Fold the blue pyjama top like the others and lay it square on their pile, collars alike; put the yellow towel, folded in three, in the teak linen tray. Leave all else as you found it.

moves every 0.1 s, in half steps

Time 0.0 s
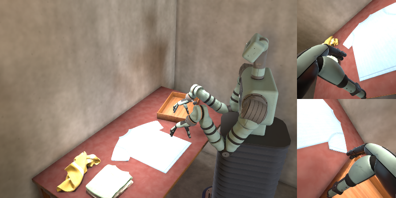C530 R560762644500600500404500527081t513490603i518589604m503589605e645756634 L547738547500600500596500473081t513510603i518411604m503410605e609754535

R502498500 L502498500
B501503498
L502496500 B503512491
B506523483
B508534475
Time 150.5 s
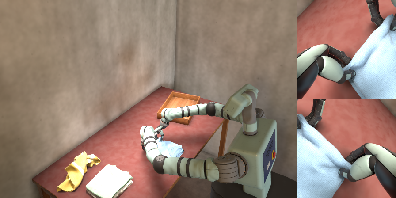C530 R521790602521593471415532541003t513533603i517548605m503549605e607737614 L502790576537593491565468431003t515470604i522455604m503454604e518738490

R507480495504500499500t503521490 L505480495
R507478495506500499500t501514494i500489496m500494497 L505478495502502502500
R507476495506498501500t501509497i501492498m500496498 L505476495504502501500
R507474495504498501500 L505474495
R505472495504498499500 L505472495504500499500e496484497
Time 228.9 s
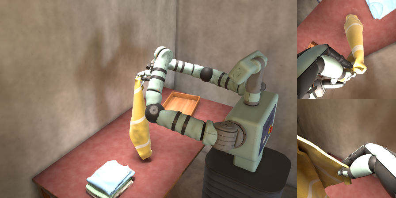C530 R489684597476569432405499532000t513531606i519542605m504542606e593675614 L494657569418531548462407495000t514471606i518458606m503461604e510666495

R511486507508496501500 L501500496479518525500
R509488507508496501500 L501502496477518525500e499488492
R509486509508496499500 L501500496477516525500
R511488507508496499500 L501500494477516525500e498492496
R511486505508496501500 L501502496475518525500e499490490
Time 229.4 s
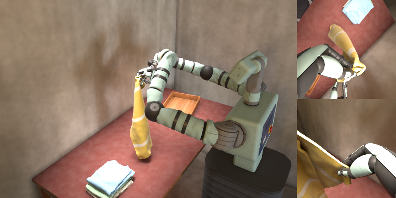C530 R491682600479574436404497529000t513531606i519542605m504542606e593672614 L494658569420524555484403518000t514471606i518458606m503461604e510662493

R511486507508496501500 L501500496475518523500
R511488509508498499500 L501500496475516521500e501488494
R511490507508498499500 L502504498475516521500e501488494
R509488507508496501500 L502500498476514519500
R506490503506498501500 L502496498485508512500
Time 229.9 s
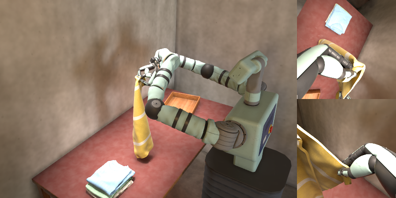C530 R493679603480579442403494525000t513532606i519542605m504542606e594670614 L493659568425521563511411544000t515471606i518457606m503462604e510658491

L502498498495504505500
R504496498
hold
hold
hold
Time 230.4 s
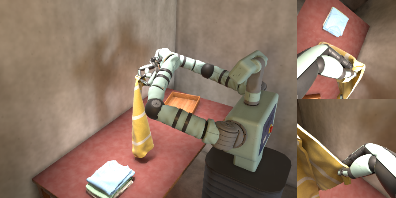C530 R493679603480579442403494525000t513532606i519542605m504542606e594670614 L493659568426522564514412546000t515471606i518457606m503462604e510658491

hold
L504496499
hold
hold
hold
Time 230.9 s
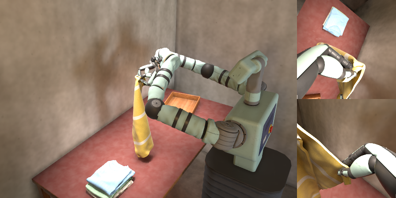C530 R493679603480579442403494525000t513532606i519542605m504542606e594670614 L493659569426522563514412546000t515471606i518457606m503462604e510658491

hold
hold
hold
hold
hold
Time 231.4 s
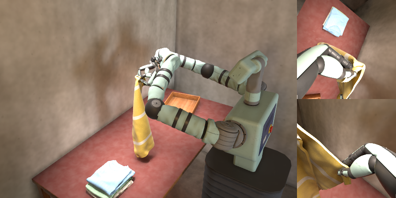C530 R493679603480579442403494525000t513532606i519542605m504542606e594670614 L493659569426522563514412546000t515471606i518457606m503462604e510658491

hold
hold
hold
hold
hold
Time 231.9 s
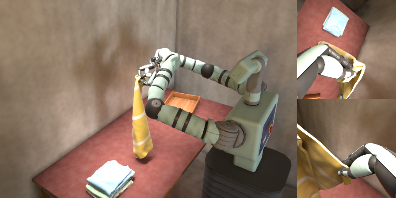C530 R493679603480579442403494525000t513532606i519542605m504542606e594670614 L493659569426522563514412546000t515471606i518457606m503462604e510658491

hold
hold
hold
hold
hold
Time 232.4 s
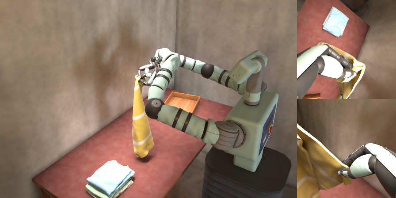C530 R493679603480579442403494525000t513532606i519542605m504542606e594670614 L493659569426522563514412546000t515471606i518457606m503462604e510658491

hold
hold
hold
hold
hold
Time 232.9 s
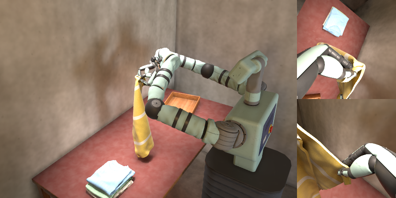C530 R493679603480579442403494525000t513532606i519542605m504542606e594670614 L493659569426522563514412546000t515471606i518457606m503462604e510658491

hold
hold
hold
hold
hold
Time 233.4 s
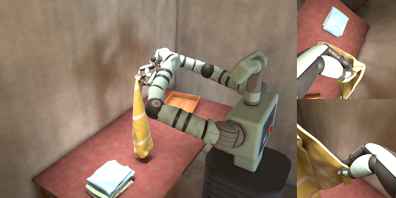C530 R493679603480579442403494525000t513532606i519542605m504542606e594670614 L493659569426522563514412546000t515471606i518457606m503462604e510658491

hold
hold
hold
hold
hold
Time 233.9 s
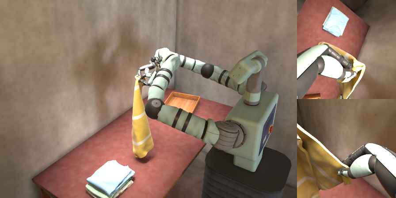C530 R493679603480579442403494525000t513532606i519542605m504542606e594670614 L493659569426522563514412546000t515471606i518457606m503462604e510658491

hold
hold
hold
hold
hold
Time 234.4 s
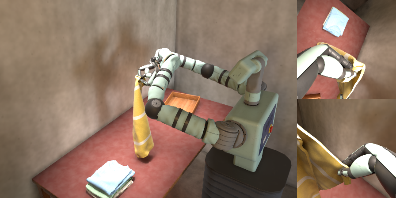C530 R493679603480579442403494525000t513532606i519542605m504542606e594670614 L493659569426522563514412546000t515471606i518457606m503462604e510658491

hold
hold
hold
R506494501504498499500 L504500498487506510500
R509490505506498499500 L502502498476512517500e504486499
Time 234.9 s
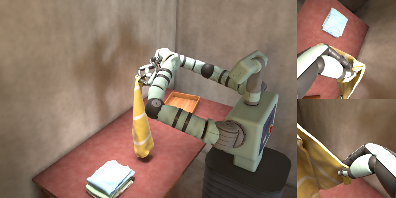C530 R494679604481580443403494524000t513532606i519542605m504542606e594669614 L493660568426522564517414549000t515471606i518457606m503462604e510658491

R511488507508498501500 L502500498472514520500
R511488505508496501500 L501500496472514520500e504488501
R511490505508498501500 L502502498472514518500e504488499
R511490505508498501500 L502502498472514518500
R509490507506498499500 L502502498472512518500e504490501
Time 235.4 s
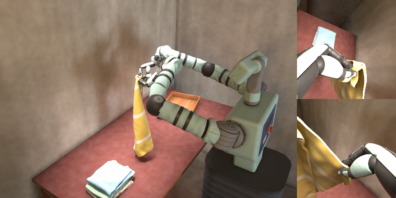C530 R496677606482584449403492521000t513532606i519542605m504542606e595668615 L493661568431527567538435566000t515471606i518457606m503462604e512653490

R509492505506498499500 L502502498472512516500e506484501
R509492505508498501500 L502502498472512514500
R509490505508498501500 L502502498472512514500e504492503
R508490503506500501500 L502502498474510515500e506488503
R510492503506500501500 L502502498474510515500
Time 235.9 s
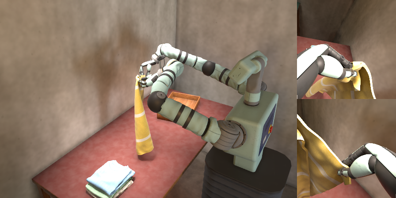C530 R497675608482587454402490520000t513532606i519542605m504542606e596666615 L493663569434536566553461575000t516471606i518457606m503462604e513649490

R510492503506498501500 L502502500474510514500e504492503
R509490505506498499500 L500502500473508512500
R509492505508498499500 L502502498473508512500e507490507
R508494503508500501500 L502504498473508512500
R508492503506500501500 L502502500473508512500e505496507
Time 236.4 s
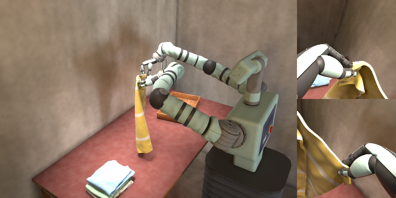C530 R499674610482590459402489518000t513532606i519542605m504542606e598665616 L492665569435544561562485577000t516471606i518457606m503462603e515646491

R508492503506498501500 L502502500475506511500e509490511
R508492503506498501500 L502504500475506511500
R510492503506500501500 L502502500475506511500
R510492503506500501500 L502502498475506509500
R508492501506498499500 L502502498477506509500e505496507
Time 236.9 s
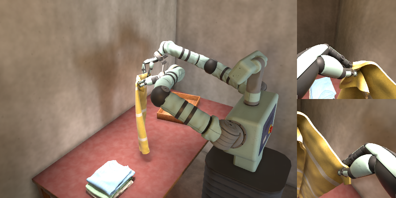C530 R500672612481592464402487516000t513532606i519542605m504542606e599664618 L492667569433552553567511573000t516471606i518457606m503462603e517644493

R508492501506500499500 L502504500479504509500e509490509
R508492501506500501500 L502504500479504509500
R508494503506500501500 L502502500477504509500
R508494503506500501500 L502502500479504509500
R508492503506500501500 L502502498481504507500
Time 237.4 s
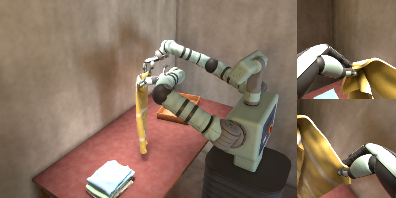C530 R502671613481594470402485515000t513532606i519542605m504542606e601663619 L492669569431557544568533565000t516471606i518457606m503462603e518643496

R508492501506500501500 L502502498481504507500
R508494499506500501500 L502504498481502507500
R508494501506500501500 L502504500481502507500
R508494501506500501500 L502502500483502506500
R508494501 L502500500485502506500e505498507
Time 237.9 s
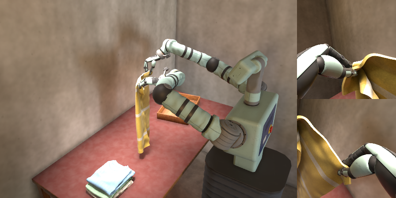C530 R504670614480595476403483514000t513532606i519542605m504542606e603663620 L492670569428561534568548556000t517470606i518457606m503463603e519644497

R506496499502500500500 L504498498491502505500
hold
hold
hold
hold
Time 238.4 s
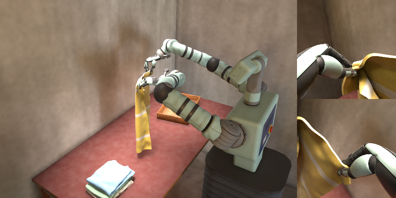C530 R504670615480595477402483514000t513532606i519542605m504542606e603662620 L492671569427561532567552553000t517470606i518457606m503463603e520643498

hold
hold
hold
hold
hold
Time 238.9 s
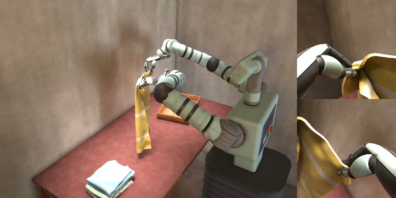C530 R504670615480595477402483514000t513532606i519542605m504542606e603662620 L492671569427561533567552553000t517470606i518457606m503463603e520643498

hold
hold
L502498498
hold
hold
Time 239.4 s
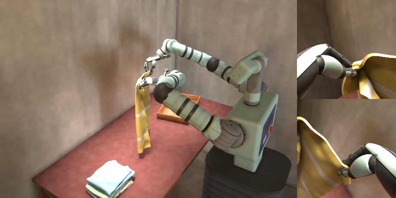C530 R504670615480595477402483514000t513532606i519542605m504542606e603662620 L492671569427561533567552553000t517470606i518457606m503463603e520643498

hold
hold
hold
hold
hold
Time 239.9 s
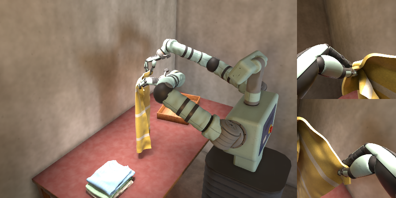C530 R504670615480595477402483514000t513532606i519542605m504542606e603662620 L492671569427561533567552553000t517470606i518457606m503463603e520643498

hold
hold
R504496498502500500500 L501496496502504500500
L501496496504510501500
R504496498502502500500 L501496494506512501500
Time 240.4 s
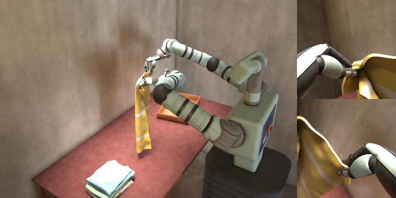C530 R504670615480595477402483514000t513532606i519542605m504542606e603662620 L492671570428560536569551551000t517470606i518457606m503463603e518644496

R503496496 L501496494506514501500
R503496496502502502500 L501496494506516503500
R504496498502502502500 L501496496506518503500
R506494497502504500500 L499496496506518503500
R506494497 L499496496508520503500
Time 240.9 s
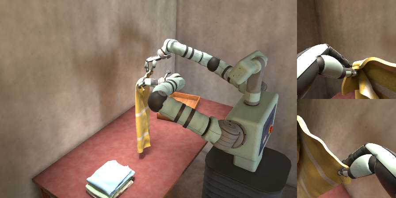C530 R505670615479596479403482516000t513532606i519542605m504542606e604662621 L491670569433556549575550544000t517471606i518457606m503463603e513649489

R506496497502502500500 L499496494508522501500
R506496497502502500500 L499496494506522501500e487506461
R505494495502504500500 L499496496506524501500e507462463
R506494497504504501500 L502496498504526501500e528424464
R508494499504504501500 L501494496502526500500e538418467
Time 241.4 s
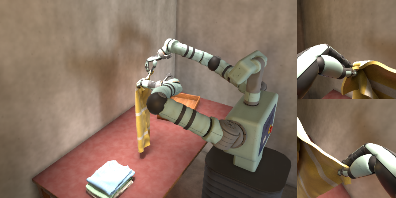C530 R505670615478596482404482519000t513532606i519542605m504542606e605661622 L491670569446551567582549529000t517471606i518457606m503463603e514642478

R508496499502504500500 L499494494502526498500e538430469
R506496497502504500500 L497494494500528498500e537440471
R504496498 L497494494500530500500e533452474
R506496497504504499500 L497494494500532500500e524466471
L496496497498534498500e516480468
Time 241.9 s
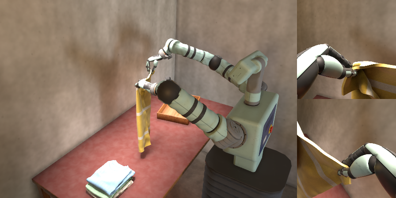C530 R507669615478596486404481522000t513532606i519542605m504542606e606660622 L490669569467551579587549505000t517471606i518457606m504463603e523626470

R506494497502504500500 L496496497498536498500e506492467
R506496497502504500500 L498496496498536500500e495504464
R506496497504504499500 L498494496498536500500
R508496497504504499500 L498496496498534500500
R506494497504504499500 L496494497494532503500
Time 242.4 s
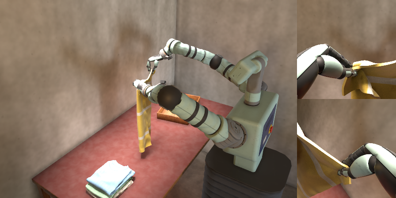C530 R507669615478597489405481525000t513532606i519542605m504542606e607659623 L490669569494553585584549475000t517471606i518457606m504464602e522628460

R506494499502504500500 L496494499491530505500
R508494499502504500500 L498492500489526507500
R508496499504504499500 L500492500485522510500
R508496499 L500492500483520512500
R508496499502504502500 L500492500484516514500
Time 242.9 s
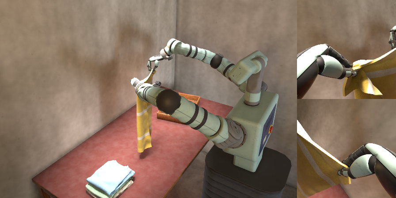C530 R508669615478597492406481528000t513532606i519542605m504542606e608658623 L489669569509564577571550450000t517471606i518457606m504464602e521629457

R506496497502504502500 L500492500484512514500
R506494497502504500500 L502492500483510512500
R506494499502504500500 L504494499481510512500
R506496499504502499500 L504494499480508515500
R506496499504502499500 L504494499480504515500
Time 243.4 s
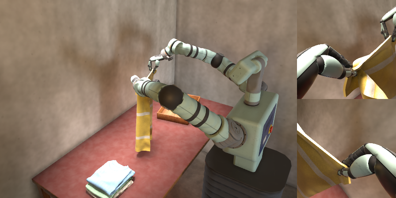C530 R509668614477597496407480531000t513532606i519542605m504542606e609657623 L489668568507577563559548435000t517471606i518457606m504464602e524625459

R506496499502504500500 L504492501480502515500
R506496499 L504492501480502515500
R506496499502502500500 L504494501480502515500
R506496497502502500500 L504496499480500515500e517484524
R506496497502502500500 L502496500482500514500
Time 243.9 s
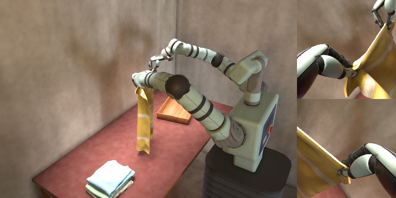C530 R510668615478597498408479533000t513532606i519542605m504542606e609656623 L489668568498587549552542426000t517471606i518457606m504464602e530619466

L502494500484500514500
R504496498502502500500 L504496499483498512500
L506496499491498507500
hold
hold
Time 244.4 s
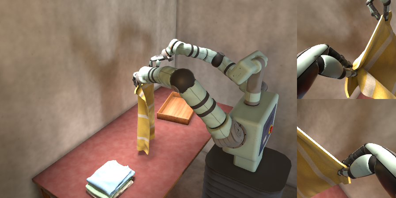C530 R510668615478598499408479534000t513532606i519542605m504542606e610656623 L489668568489592537549538422000t517471606i518457606m504464602e535615470

hold
hold
L502496498
hold
hold
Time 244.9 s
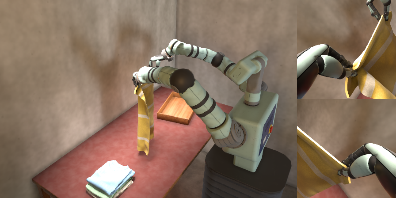C530 R510668614478598499408479534000t513532606i519542605m504542606e610656623 L488668568489592537549538422000t517471606i518457606m504464602e535615470

hold
hold
hold
hold
hold
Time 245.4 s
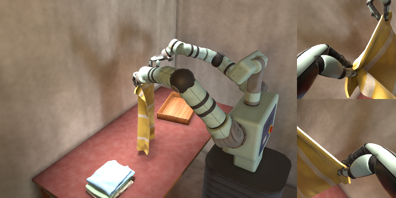C530 R510668614478598499408479534000t513532606i519542605m504542606e610656623 L488668568489592537549538422000t517471606i518457606m504464602e535615470

hold
hold
hold
hold
hold
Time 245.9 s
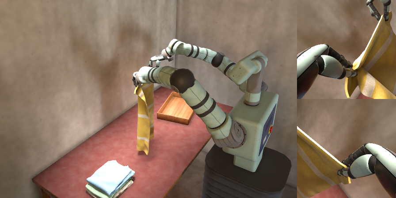C530 R510668614478598499408479534000t513532606i519542605m504542606e610656623 L488668568489592537549538422000t517471606i518457606m504464602e535615470

R492492503501500504500 L494494503502498500500
R483488506503502508500 L485490506504494498500e485514506
R477486509505502509500 L477486509504492498500e481516509
R473486512507502511500 L471486510506490497500e483514512
R471488512507502511500 L471486512508490497500e486514516
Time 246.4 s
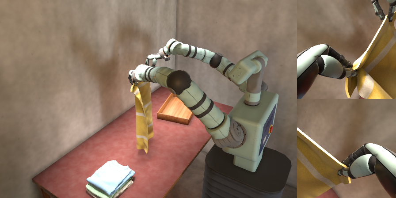C530 R505665617471596503410472534000t513532606i519542605m504542606e607656621 L483666571489591540554539426000t517471606i518457606m504464602e532617471

R470490514506502513500 L469490512508490499500e484516518
R468492514506502513500 L468492514506490501500e485518522
R466496515508502513500 L466494515504490501500e485518524
R466500515508502513500 L466498515504492503500e483520526
R466498517508502513500 L466498517506492503500e485520526
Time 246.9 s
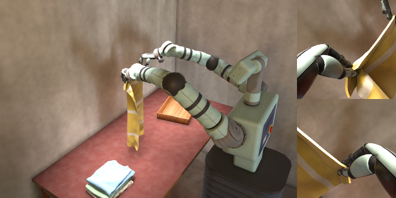C530 R494665621461592509414460533000t513532606i519542605m504543606e601659618 L473665575485589543561543433000t516471606i518457606m504464603e528622476

R468498516506502511500 L468498516506492503500e485522526
R470498514506502511500 L470496514507492505500e483524524
R472496514506502511500 L470496514505494505500e482526520
R474496514505502509500 L474496514505496505500e480528519
R477496511505500507500 L475496511505496505500e482526516
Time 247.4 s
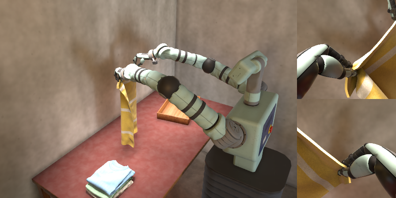C530 R484665626452587514419450532000t513532606i519542605m504542606e595661613 L462665580479586546563548439000t516471606i518457606m504464603e524627481

R481496509503500506500 L479498509504498503500e486524516
R485496508503500506500 L483498508504498503500e488522516
R489498506 L487498508504498503500
R497498504
R502498500500502502500 L502496500
